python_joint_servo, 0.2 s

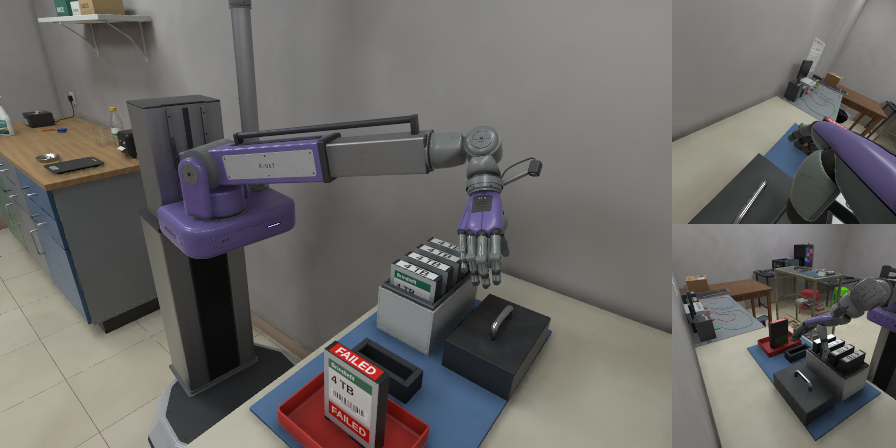R joints -25 100 198 -41 -86 100, 771 197 1055, 32 8 -94, 33 -94 3, 93, tips 15 -18 118, 21 112 114, 4 114 118, -12 114 114, -29 110 93. Torso joints 617. Camera 1049 -438 1431, -68 60 -42, 66 75 1
arm.servo_j([-0.433, 1.747, 0.198, -0.708, -1.501, 1.740])
arm.gripper.move(0.093)
arm.move_thumb(0.015, -0.018, 0.118)
arm.move_index(0.021, 0.112, 0.114)
arm.move_middle(0.004, 0.114, 0.118)
arm.move_ring(-0.012, 0.114, 0.114)
arm.move_little(-0.029, 0.110, 0.093)
torso.move(0.617)

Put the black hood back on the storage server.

arm.servo_j([-0.450, 1.730, 0.215, -0.728, -1.572, 1.886])
arm.move_index(0.022, 0.112, 0.114)
arm.move_little(-0.028, 0.110, 0.093)
